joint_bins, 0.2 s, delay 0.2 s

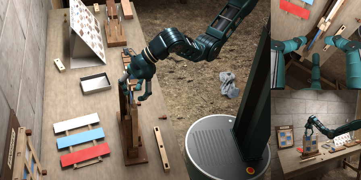R joints -40 54 78 -28 -85 -154, 599 339 1114, 23 2 -97, -97 -7 -23, 44, tips 0 -31 153, 26 15 153, -26 15 152. Torso joints 713. Base. Camera 662 1165 1926, -6 -72 -70, -100 9 -2

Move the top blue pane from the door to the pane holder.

128 124 125 128 134 131 57 128 130 128 126 127 128 130 127 128 128 128 128 128
